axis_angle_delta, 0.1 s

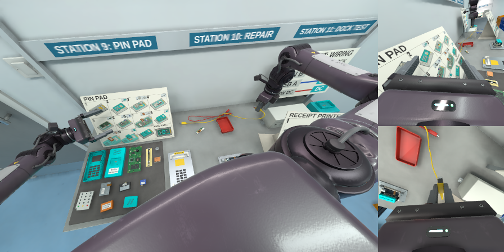R 321 -609 172, 0 -1 -100, 17 -98 1, 14. L 621 122 212, 9 -99 -7, -96 -7 -28, 110. Base. Camera 117 -38 690, 48 -29 -83, -51 -86 0

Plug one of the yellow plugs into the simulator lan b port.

right position: -4.0 -3.1 -2.1; rotation: 0.02 0.21 -0.98 10.7; gripper: 0.0
left position: 0.0 0.0 0.0
base: 0.0 0.0 0.0
